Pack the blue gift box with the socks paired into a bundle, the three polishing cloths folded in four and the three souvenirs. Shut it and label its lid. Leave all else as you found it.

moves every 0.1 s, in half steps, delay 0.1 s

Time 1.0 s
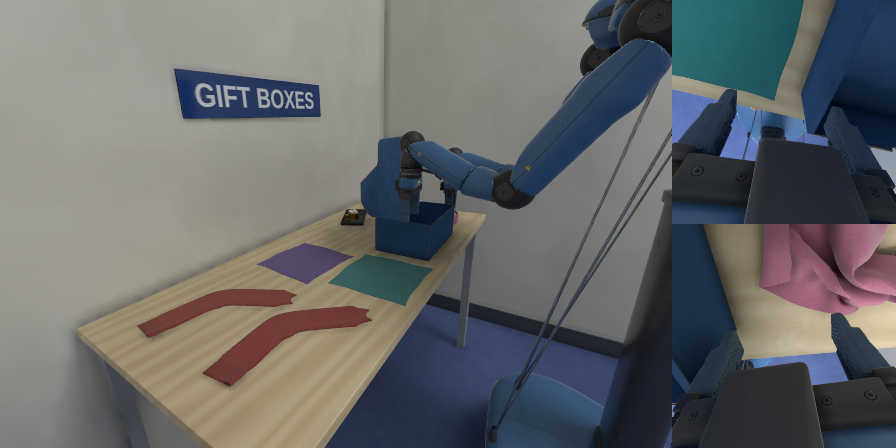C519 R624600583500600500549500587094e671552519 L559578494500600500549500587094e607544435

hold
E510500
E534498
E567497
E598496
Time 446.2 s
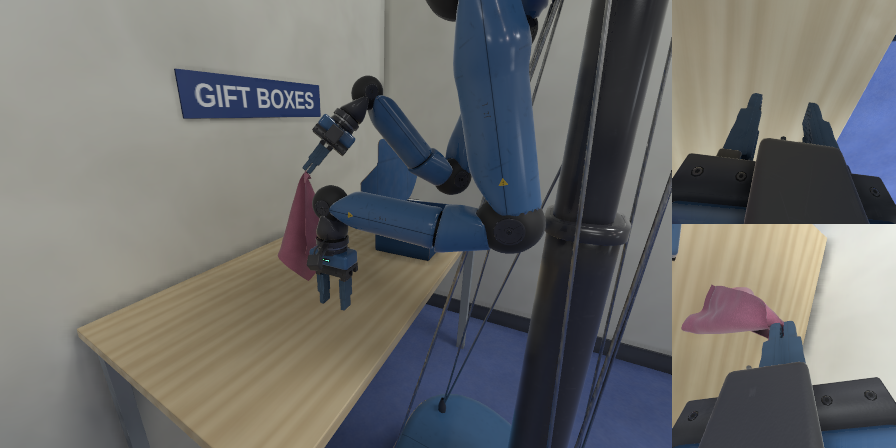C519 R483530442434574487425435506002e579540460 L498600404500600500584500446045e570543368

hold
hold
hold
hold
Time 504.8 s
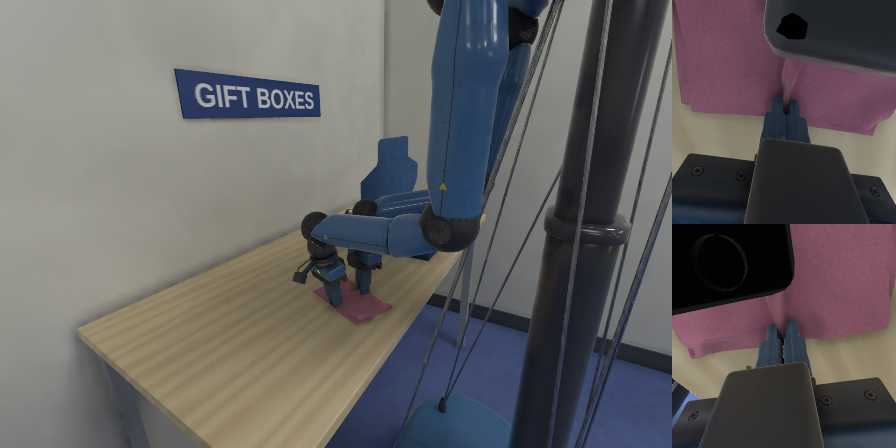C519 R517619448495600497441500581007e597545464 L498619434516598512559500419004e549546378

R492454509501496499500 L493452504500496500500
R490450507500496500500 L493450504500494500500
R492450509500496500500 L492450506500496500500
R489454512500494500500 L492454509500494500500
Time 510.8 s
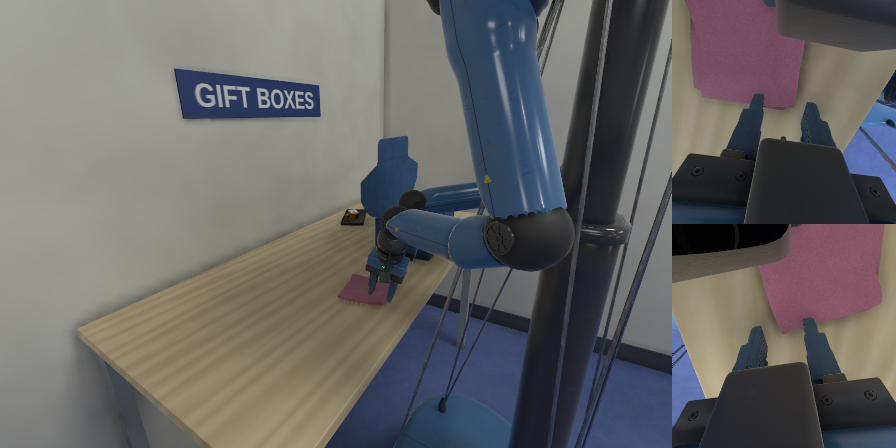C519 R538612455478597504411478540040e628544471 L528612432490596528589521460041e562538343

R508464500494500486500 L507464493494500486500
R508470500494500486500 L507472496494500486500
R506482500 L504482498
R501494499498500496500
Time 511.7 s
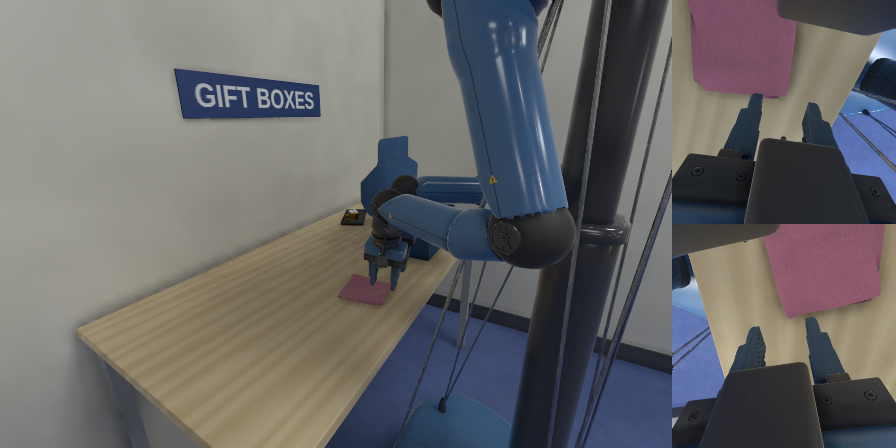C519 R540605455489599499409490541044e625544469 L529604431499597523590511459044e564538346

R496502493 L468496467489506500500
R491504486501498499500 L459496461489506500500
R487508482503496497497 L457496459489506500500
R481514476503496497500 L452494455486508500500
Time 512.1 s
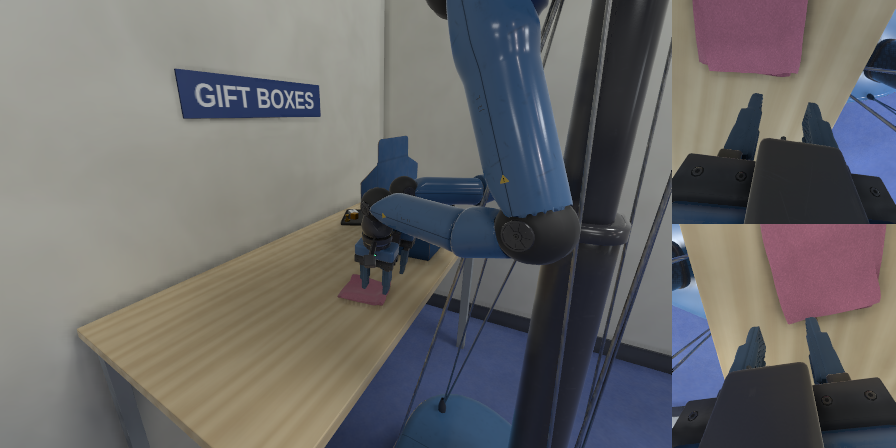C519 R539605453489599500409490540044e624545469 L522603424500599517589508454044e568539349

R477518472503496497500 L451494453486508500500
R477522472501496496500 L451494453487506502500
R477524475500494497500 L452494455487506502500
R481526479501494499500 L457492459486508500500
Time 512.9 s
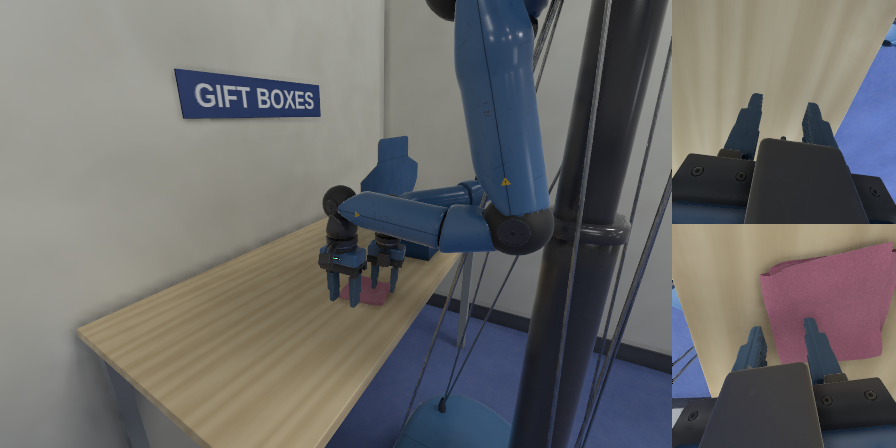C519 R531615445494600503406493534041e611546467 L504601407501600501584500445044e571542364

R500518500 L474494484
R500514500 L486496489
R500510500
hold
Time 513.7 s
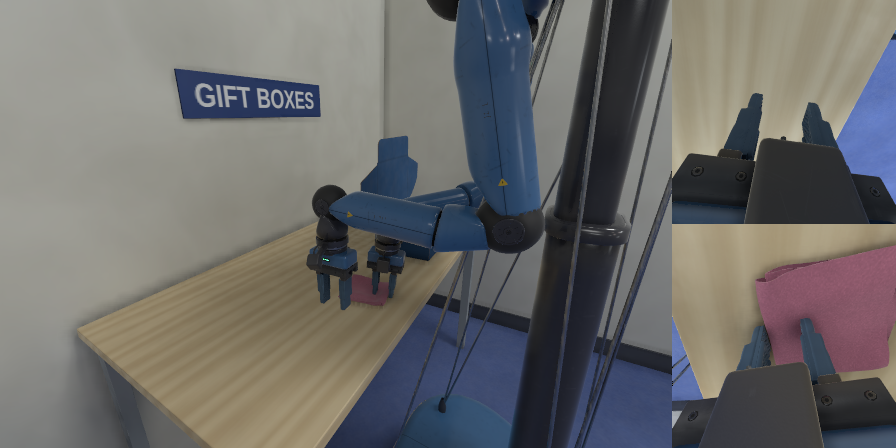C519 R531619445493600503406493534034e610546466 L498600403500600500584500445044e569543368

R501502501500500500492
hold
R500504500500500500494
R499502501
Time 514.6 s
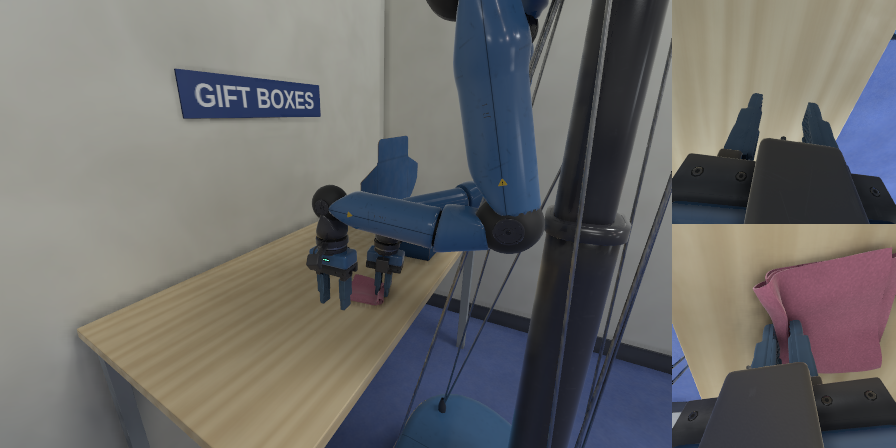C519 R531619445493600502406492534014e610546466 L498600403500600500584500445044e569543368

hold
R501502501501500499493
R501502501501500499493
R500502500500500500495
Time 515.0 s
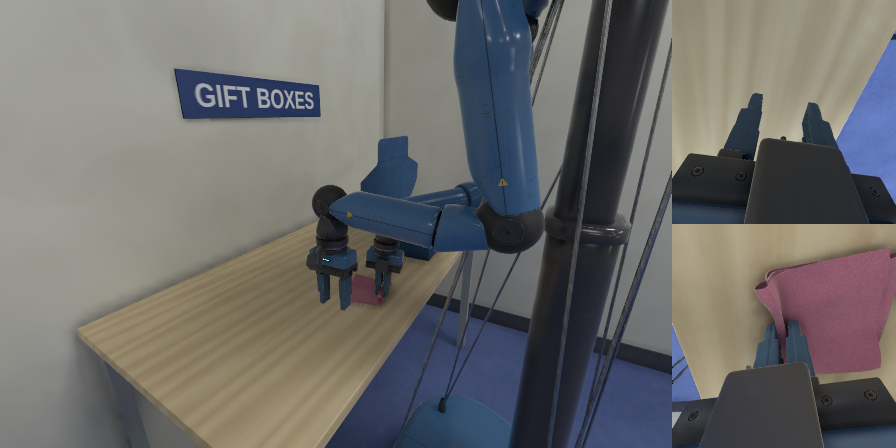C519 R530619445493600502406493534011e609546466 L498600403500600500584500445044e569543368

R500502500500500500495
R501502501
hold
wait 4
R501496501 L500496500
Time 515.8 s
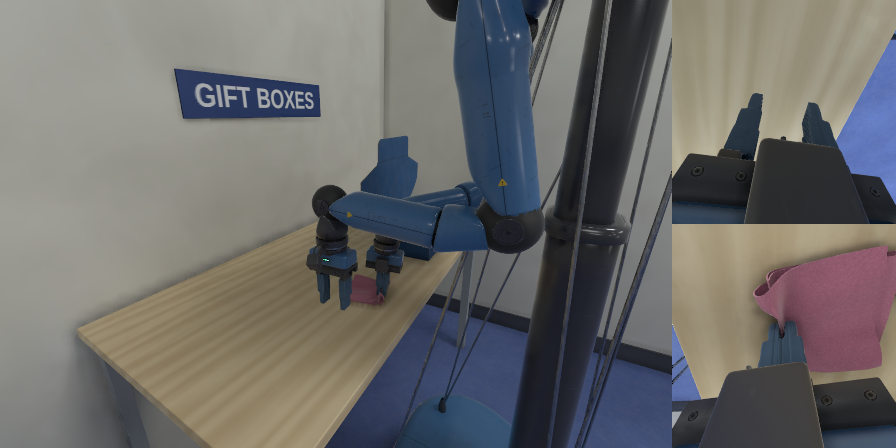C519 R530619445493600502406493534004e609546466 L498600403500600500584500445044e569543368

R501484501e500482500 L500482500e500482500
R500468500e500464500 L500466500e500464500
R500458500e500456500 L500456500e500456500
R500458500e500458500 L500458500e500458500
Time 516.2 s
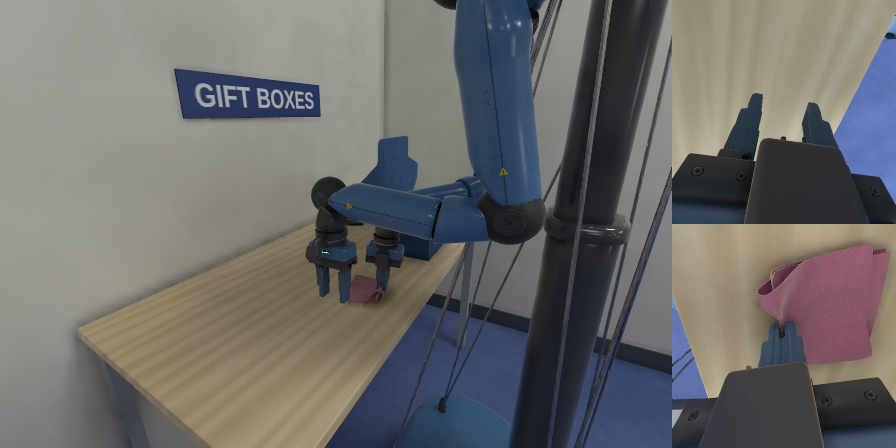C519 R530615445493600502406493534004e610542466 L498596404500600500584500445044e569539368

R500466500e500464500 L500468500e500464500
R500482500e500480500 L500484500e500480500
hold
hold
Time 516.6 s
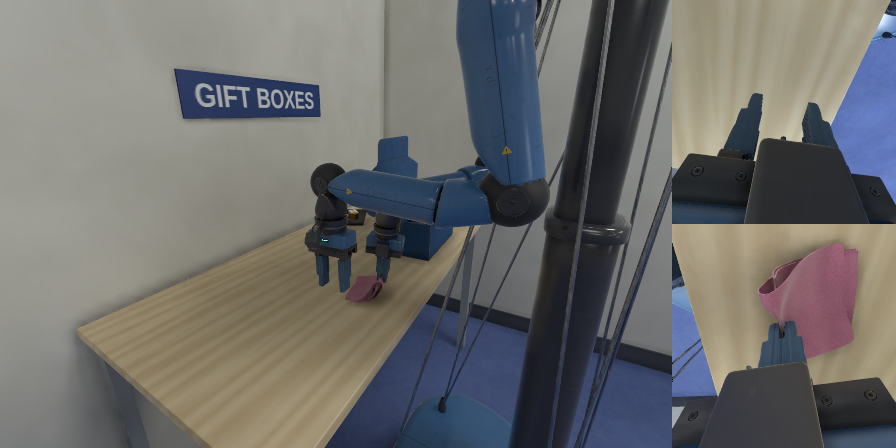C519 R531608445493600502406493534004e609535466 L498589403500600500584500445044e569532368

hold
hold
R496482507500512500500
R493466516499528501500
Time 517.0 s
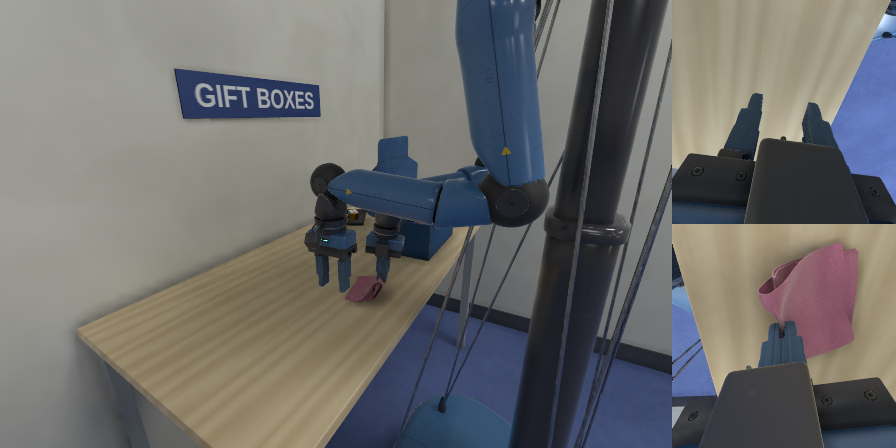C519 R530608445494600503407493535004e609535466 L498589403500600500584500445044e569532368

R489456520499532501500
R488454522499532499500
R486450523499534499500
R489448523499534501500
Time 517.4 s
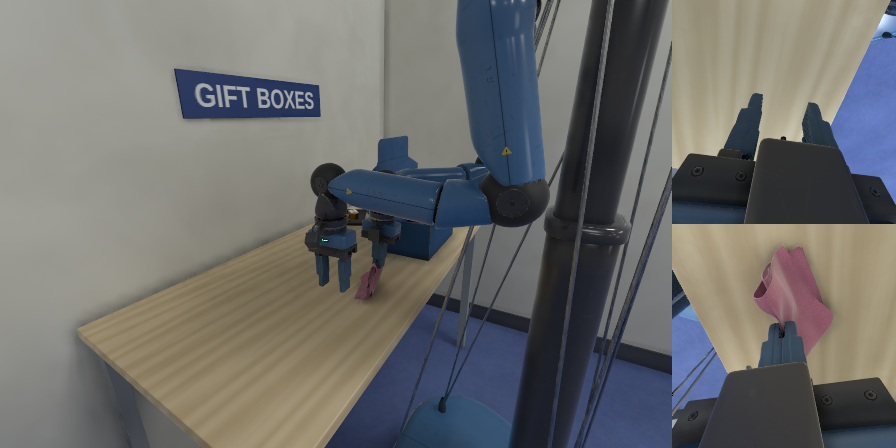C519 R528598450494600503418493557004e609535466 L498589403500600500584500445044e569532368

R495448523499532501500
R501450523500532500500
R506450525499532501500
R512448528499532504500
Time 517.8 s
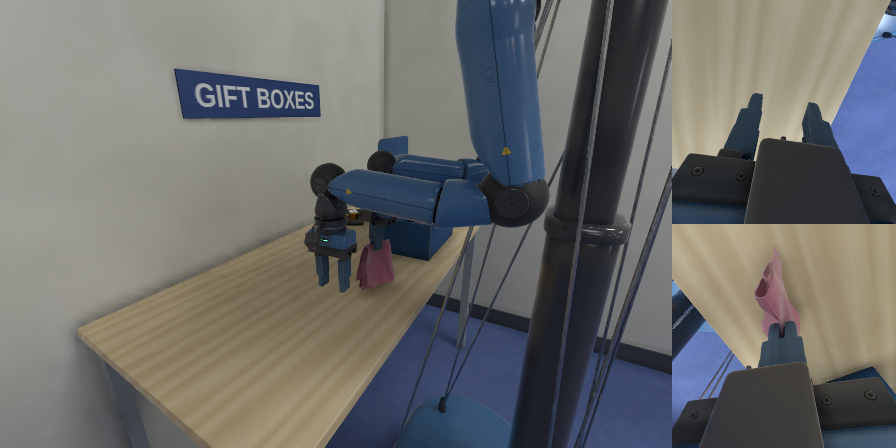C519 R527587455494600503435493576004e609535466 L498589403500600500584500445044e569532368

R519446535497532506500
R522444540497532506500
R522444546497532506500
R524444550497530506500
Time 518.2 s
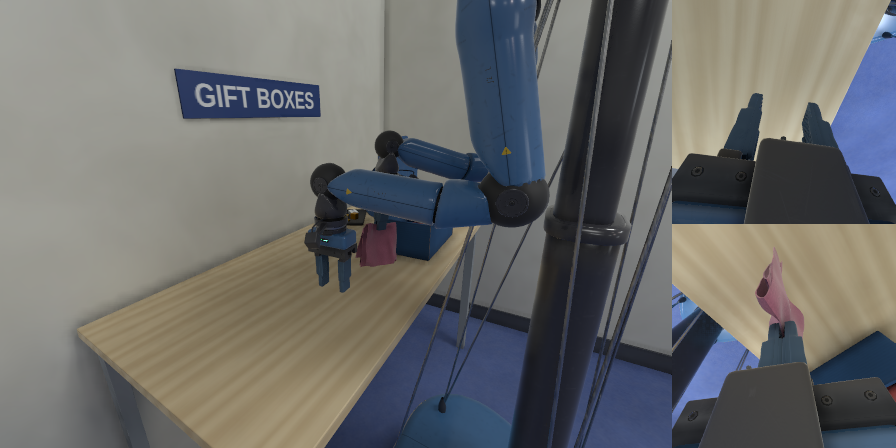C519 R531575463490599503456493589004e614535467 L498589403500600500584500445044e569532368

R527446550499530504500
R525448549499532504500
R522452546499532504500
R521458542497532506500
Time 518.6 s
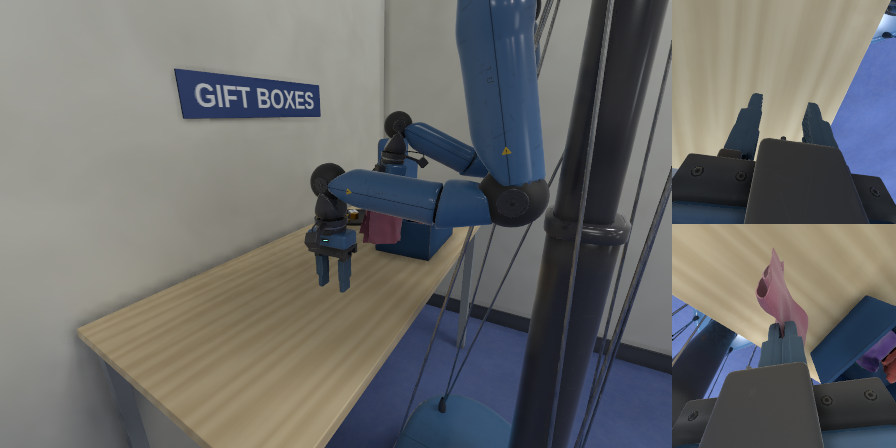C519 R537563474486599504479493597004e619534466 L498589403500600500584500445044e569532368

R518464536499532507500
R513472529499528507500
R507484515500518506500
hold
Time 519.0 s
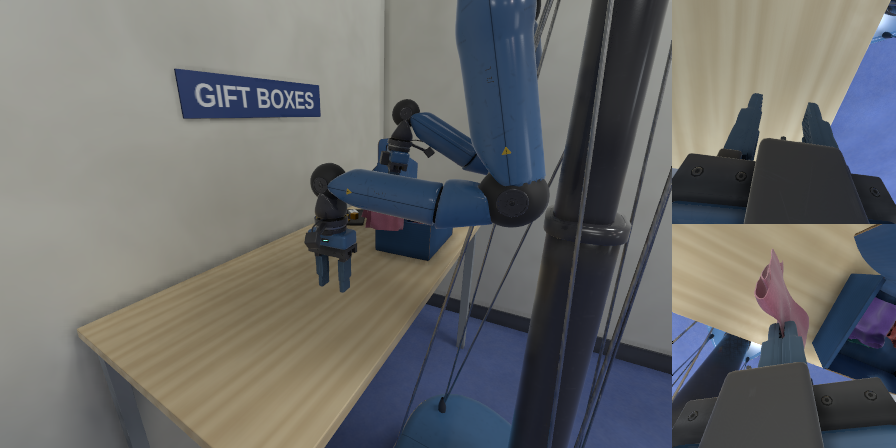C519 R541556481482598505501495600004e621534465 L498589403500600500584500445044e569532368

R500500500
hold
hold
hold
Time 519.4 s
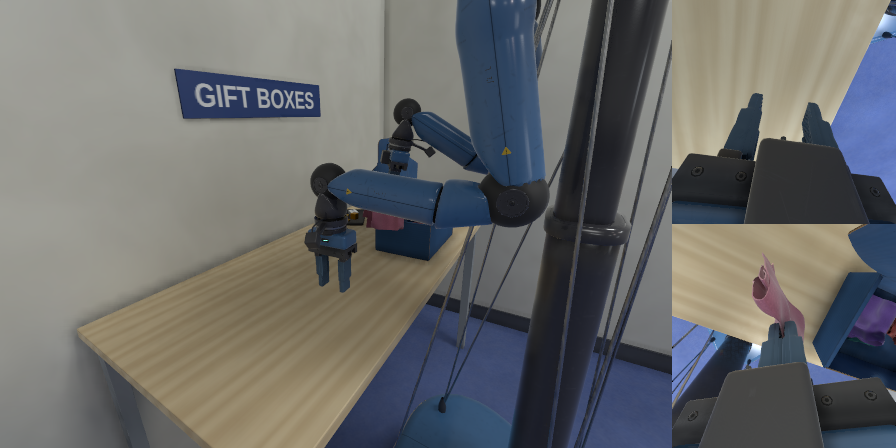C519 R541555481482598506502494600004e621534464 L498589403500600500584500445044e569532368

hold
hold
hold
hold
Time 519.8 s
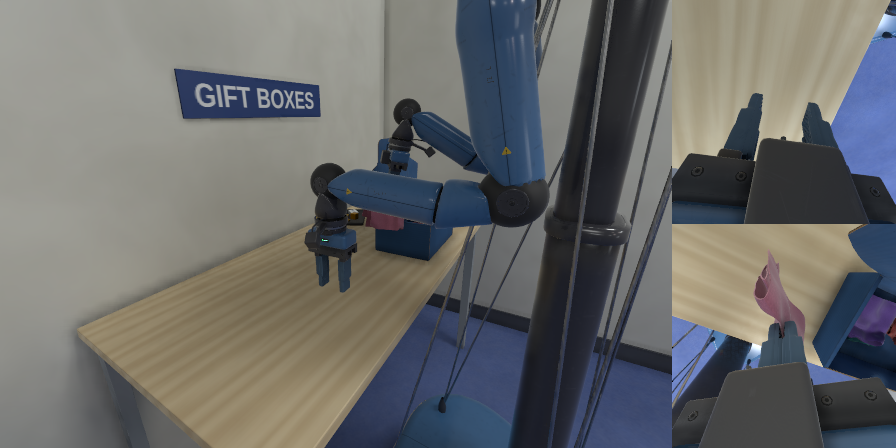C519 R541555481482598506502494600004e621534464 L498589403500600500584500445044e569532368

hold
hold
hold
hold
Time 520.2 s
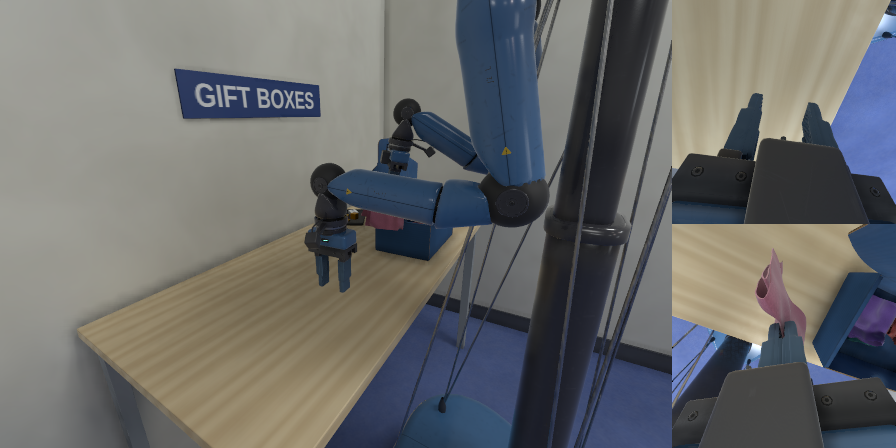C519 R541555481482598506502494600004e621534464 L498589403500600500584500445044e569532368

hold
hold
hold
hold
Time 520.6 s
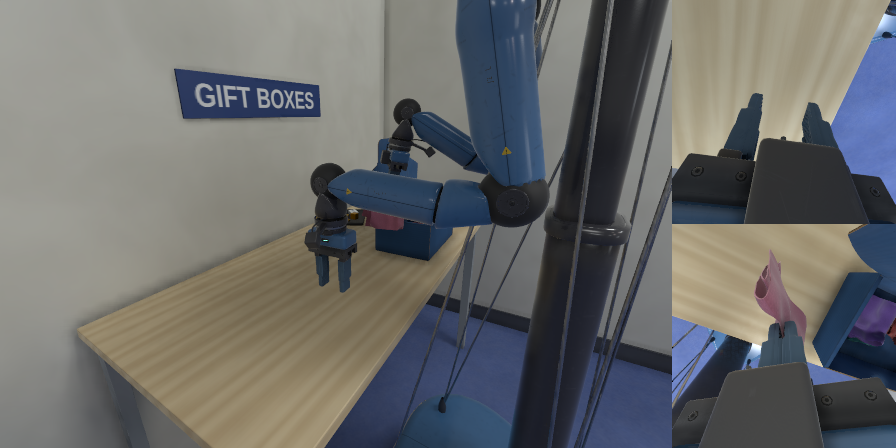C519 R541555481482598506502494600004e621534464 L498589403500600500584500445044e569532368

hold
hold
hold
hold
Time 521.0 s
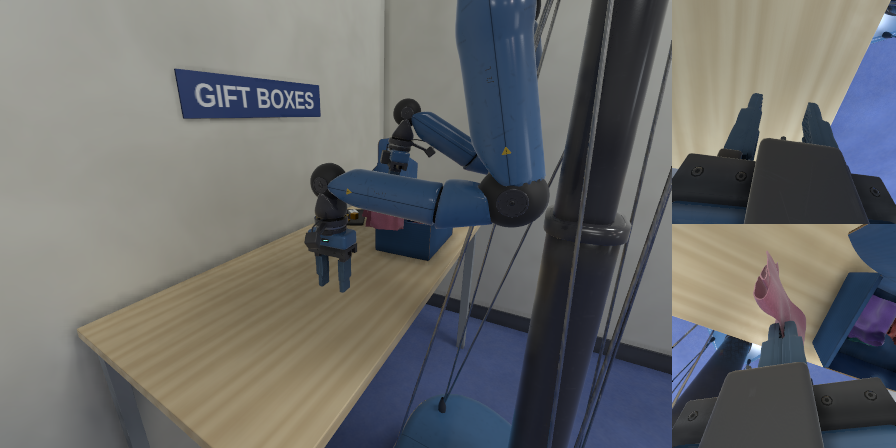C519 R541555481482598506502494600004e621534464 L498589403500600500584500445044e569532368

hold
hold
R512498520496516502500
R522498540494532503500
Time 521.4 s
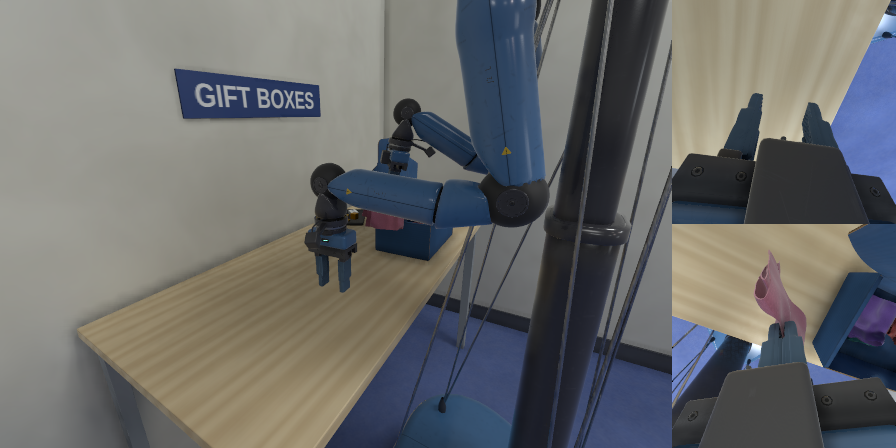C519 R541555482482598506503494600004e621534464 L498589403500600500584500445044e569532368

R528498552494536506500
R531498557494536506500
R534498560496538504500
R534498560496538504500
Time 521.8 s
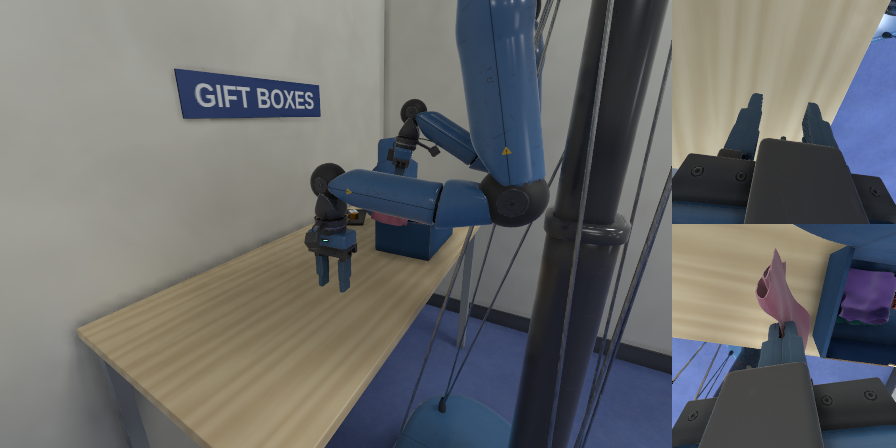C519 R548555494480598506531500595004e624534461 L498589403500600500584500445044e569532368

R534498560494536506500
R536500564496534504500
R540500568500522500500
R543500574507508496500
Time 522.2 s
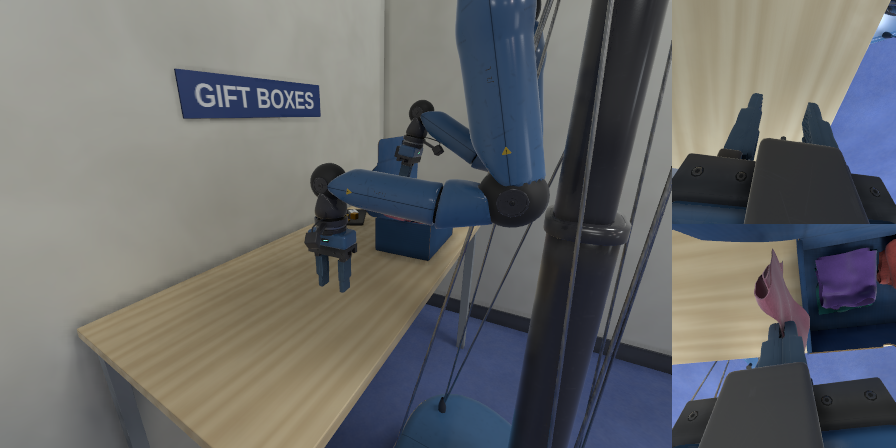C519 R555555507478597508554505584004e623533456 L498589403500600500584500445044e569532368

R546502577508502494500
R544502575508500494500
R537504563510500493500
R527504545508500494500
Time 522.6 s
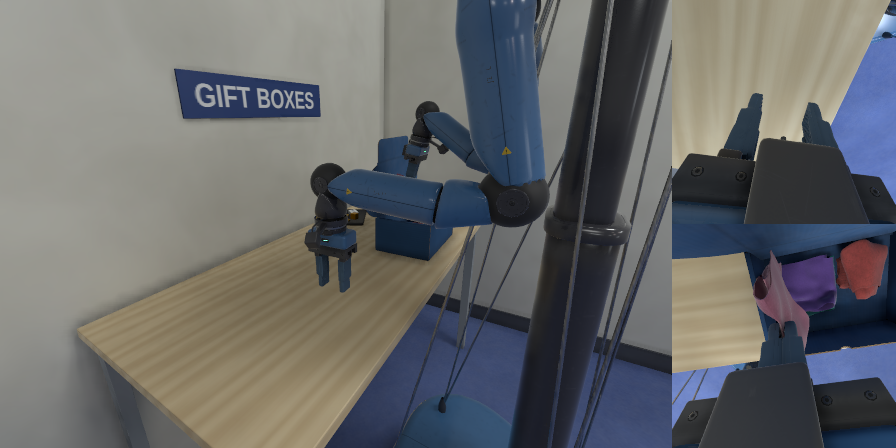C519 R564555522481597512556500583004e618534457 L498589403500600500584500445044e569532368

R515510525498500496500
R503518511489500497500
R497528506486500498500
R493536504484498499500
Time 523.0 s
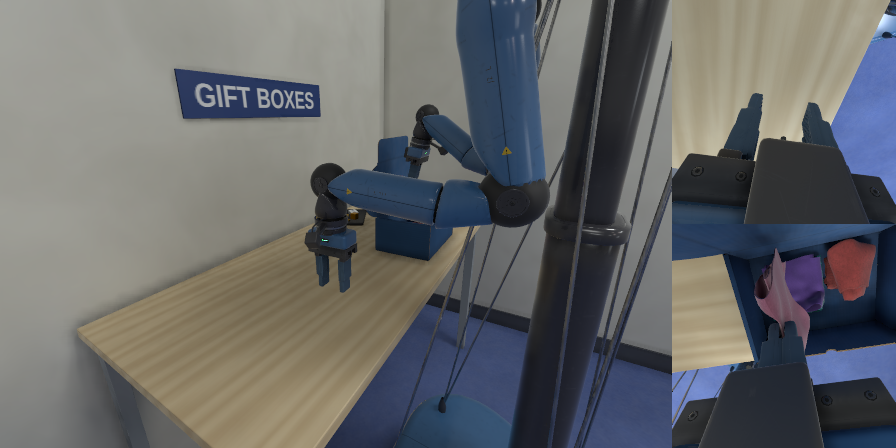C519 R568559528484598510556501583004e614534460 L498589403500600500584500445044e569532368

R492540506484498499500
R492542506484498499500
R493540502484500502500
R493534499484500502500
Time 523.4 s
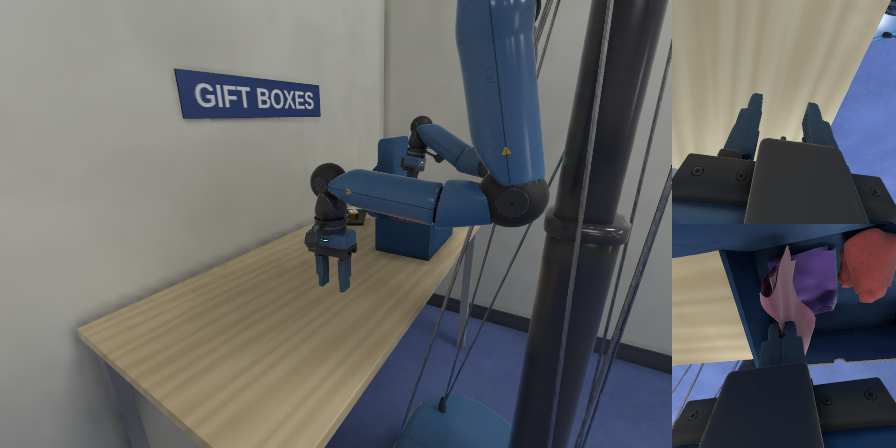C519 R566567529485599499554509583004e612535464 L498589404500600500584500445044e569532368

R493528496483498503500
R490524493482498508500
R487522488482500510500
R485522483482500510500
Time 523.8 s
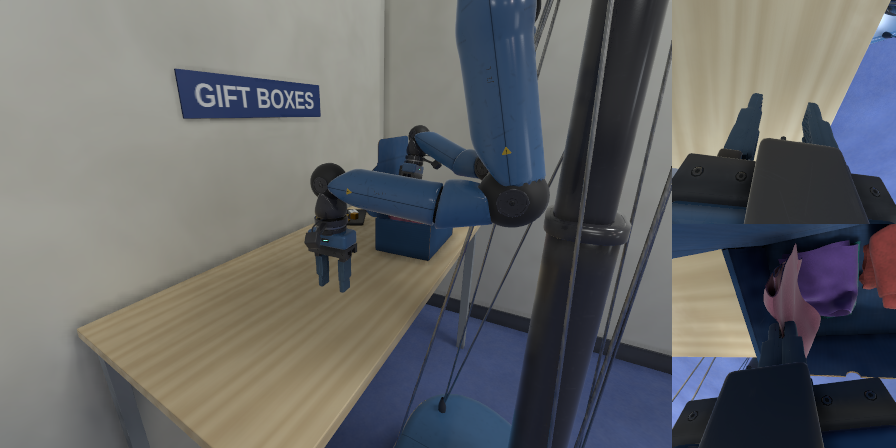C519 R564574528480597484553524581004e610535467 L498589403500600500584500445044e569532368

R484520479480498509500
R485516478480498509500
R485514478482500510500
R484514479482500510500
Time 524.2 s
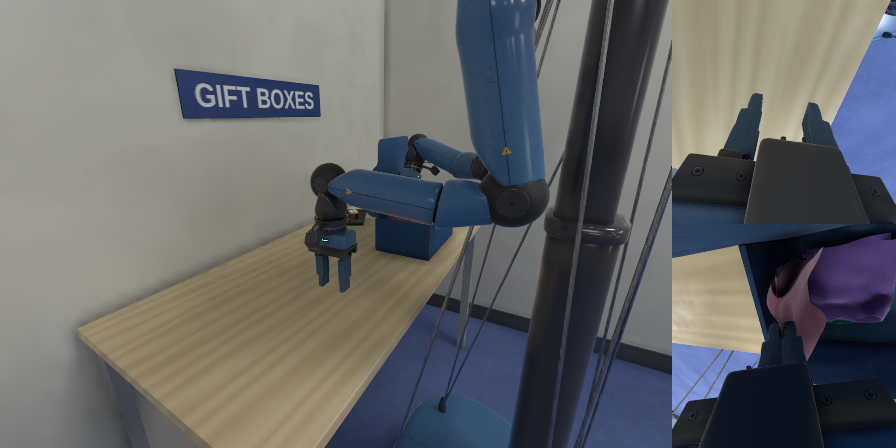C519 R561579524474592470550539577003e609535469 L498589403500600500584500445044e569532368

R487510482480498509500
R491506486482498508500
R494504492489500506500
hold
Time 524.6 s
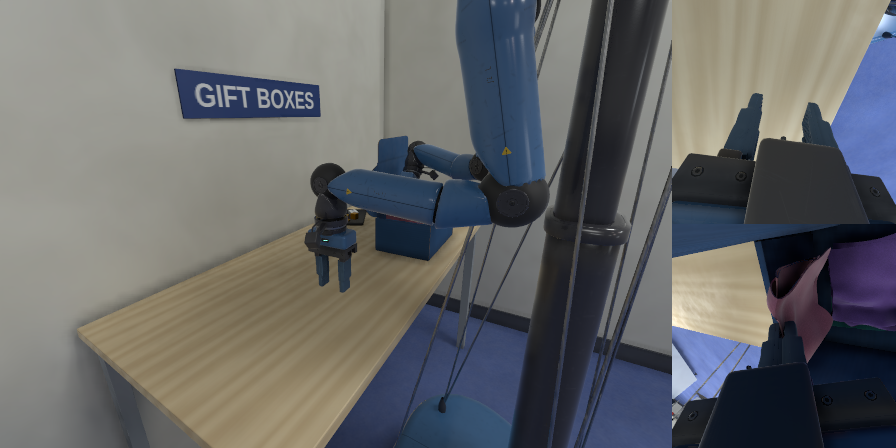C519 R558581520468585458546552572003e608535471 L498589403500600500584500445044e569532368

hold
hold
hold
hold
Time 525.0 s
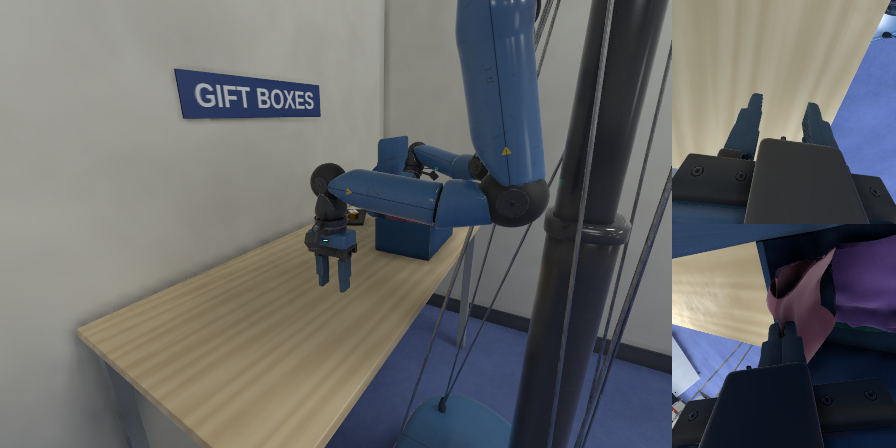C519 R558581520468585458546553571003e608535471 L498589403500600500584500445044e569532368

hold
hold
hold
hold
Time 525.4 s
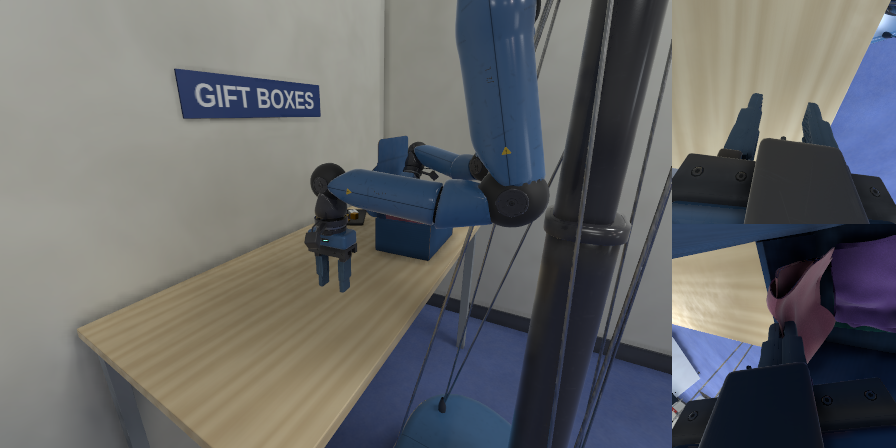C519 R558581520468585458546553571003e608535471 L498589404500600500584500445044e569532368

hold
hold
R501508501
R502518504499500499500
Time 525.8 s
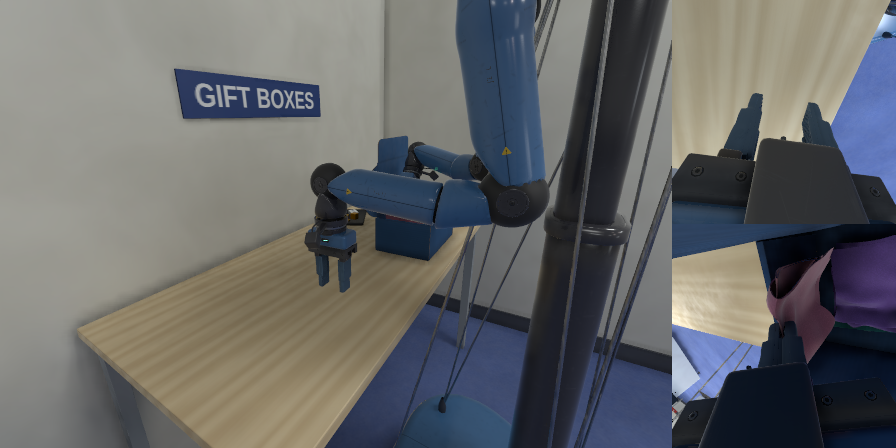C519 R558581520468585458546553571003e608535471 L498589403500600500584500445044e569532368

R504522507
R506520508499498499500
R509516514
R513512524500500497500
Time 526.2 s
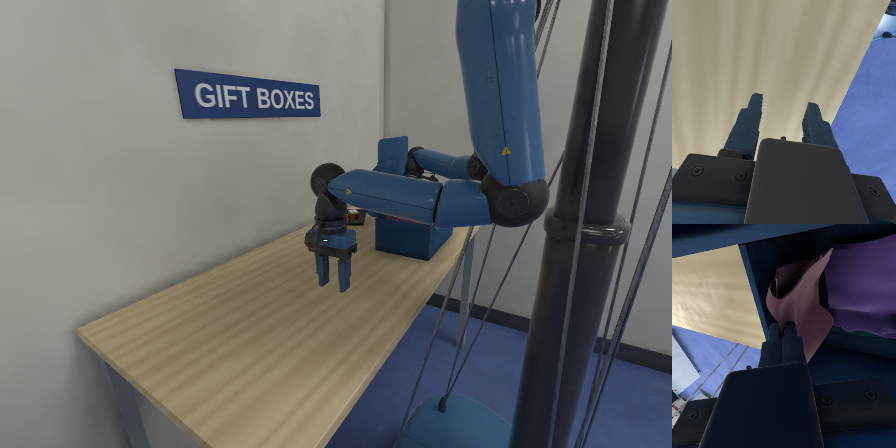C519 R559585521469585457546553571003e608535473 L498589403500600500584500445044e569532368

R518510531500500497500
R521512533499500499500
R522516535499500499500
R521520533
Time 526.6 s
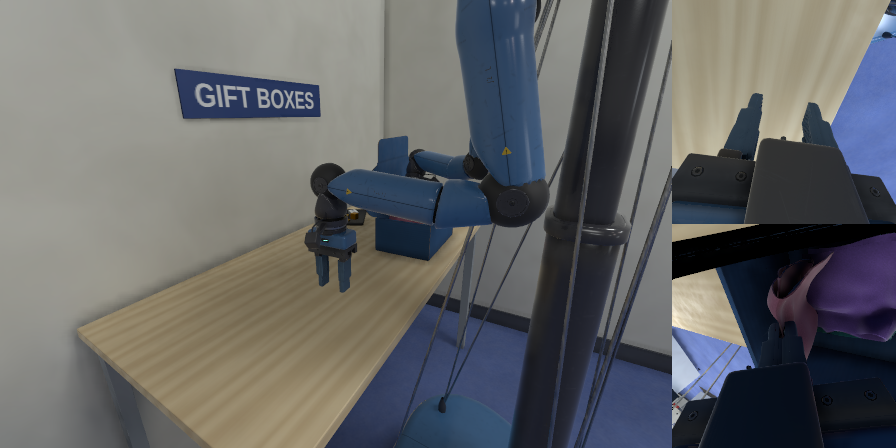C519 R563589528470585456547553570003e606534478 L498589403500600500584500445044e569532368

R518524531
R519528529
R519530529
R518532528
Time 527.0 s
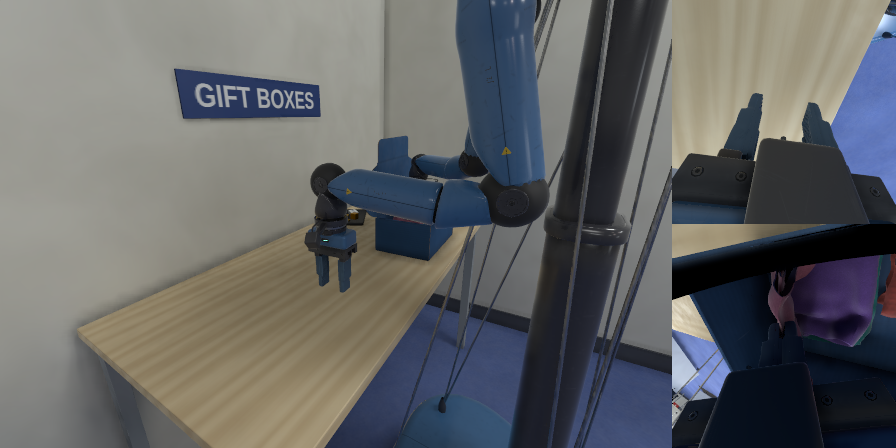C519 R567594535470584456547553570003e605533484 L498589403500600500584500445044e569532368

R516532526
R516530524
R513530521
R510530518
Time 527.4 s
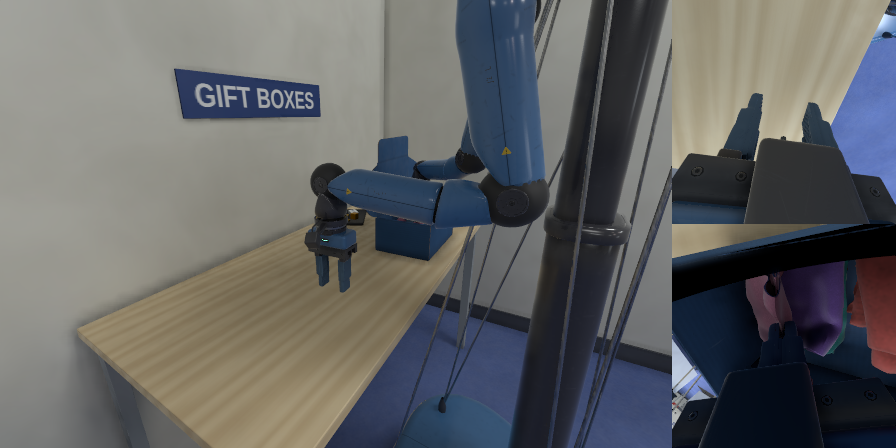C519 R571601541470584456547554570003e605531491 L498589404500600500584500445044e569532368

R509526514
R507520510
R504510504
R501502501
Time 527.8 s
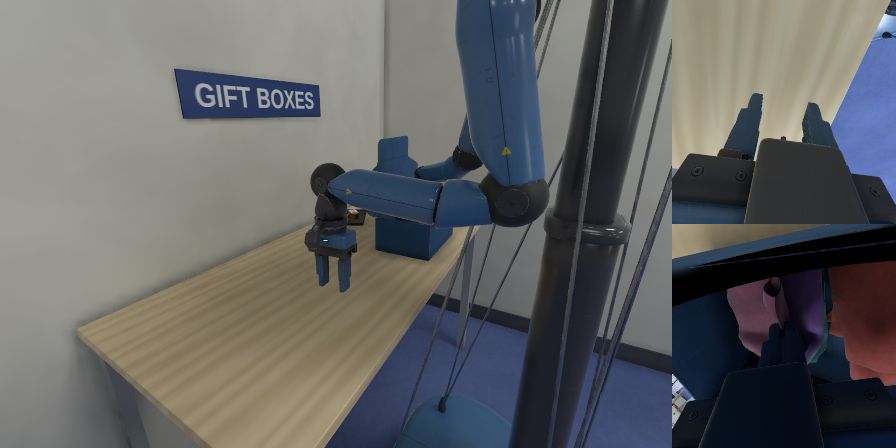C519 R572607543470584456547553570003e605530496 L498589404500600500584500445044e569532368

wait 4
R500500500500500500510
R501502501500500500514
R501502501501500499500
R502500504506500497500
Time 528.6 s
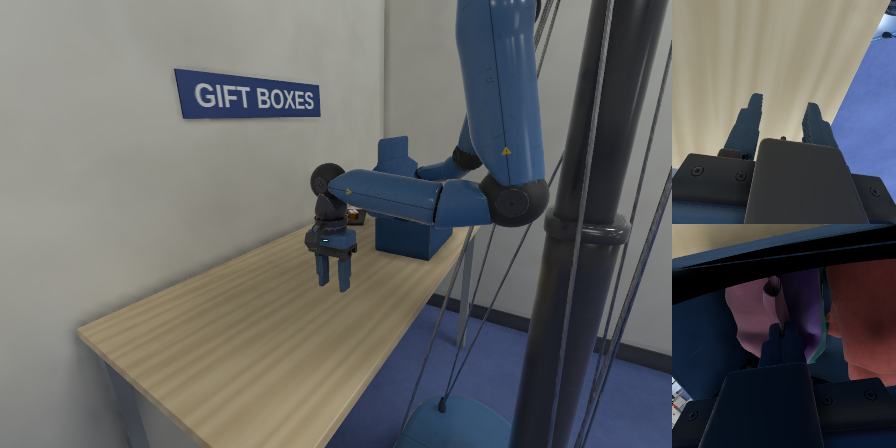C519 R572607543470585456547553570003e605530496 L498589403500600500584500445044e569532368

R506498508510500493500
R507496513514500491500
R512494517515500490500
R515492519517500488500
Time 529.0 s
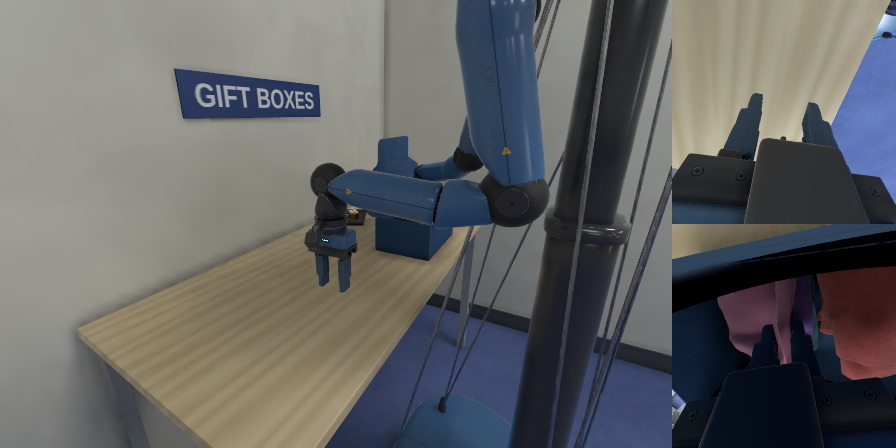C519 R574607545474589462549546574017e605531493 L498589404500600500584500445044e569532368

R515490522520500488500
R513490521520500488500
R513488518518500487500
R513484515518500487506
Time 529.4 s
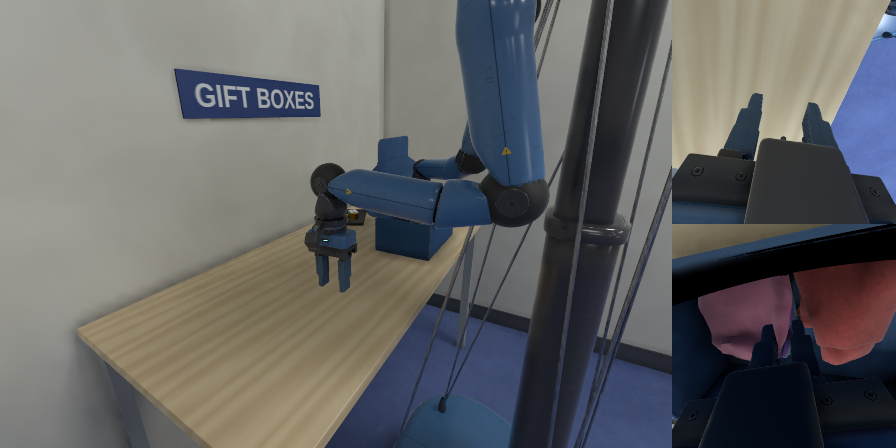C519 R577605550483595475553531579017e605532489 L498589403500600500584500445044e569532368

R510472510518500492500
R510456504517500497512
R511438500516500498500
R513424498514500497517
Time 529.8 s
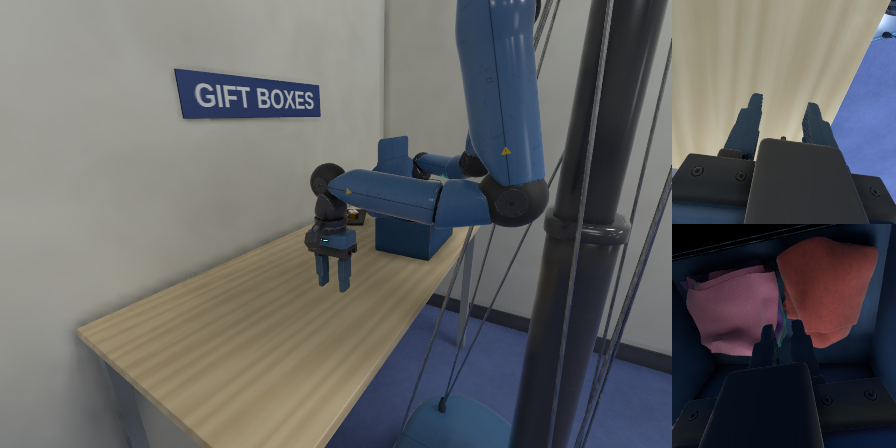C519 R579600552489598486554518582017e606533483 L498589404500600500584500445044e569532368

R513418498513500498500
R511420500514502500506
R511430500516502498500
R508446500513500498500
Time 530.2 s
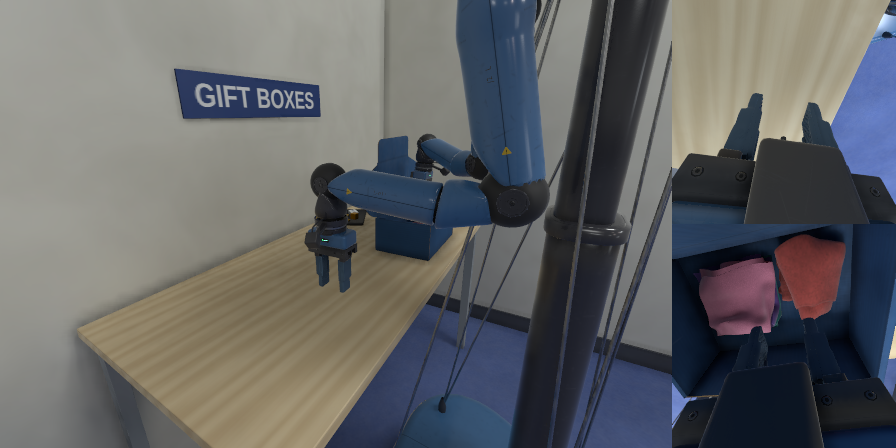C519 R582581552490599499555506583040e608534476 L498589403500600500584500445044e569532368

R506470500507500498500
hold
hold
R499500501
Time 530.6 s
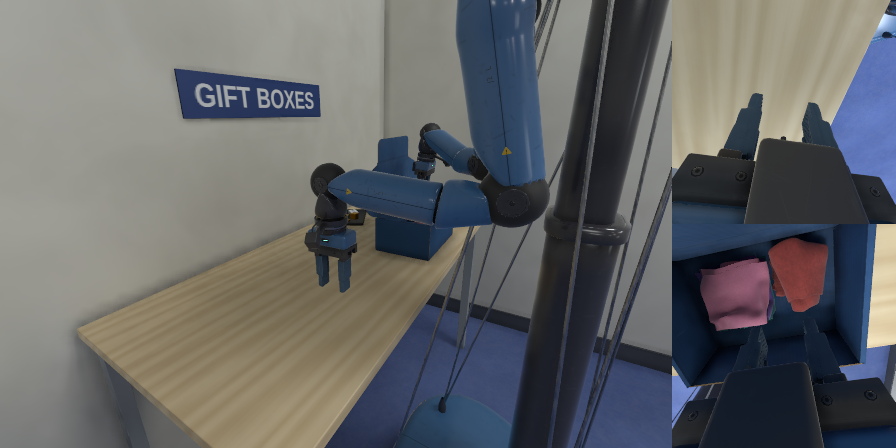C519 R583573552491599506555500583040e608534474 L498589403500600500584500445044e569532368

hold
hold
R506500497499516501500
R511500497499530501500
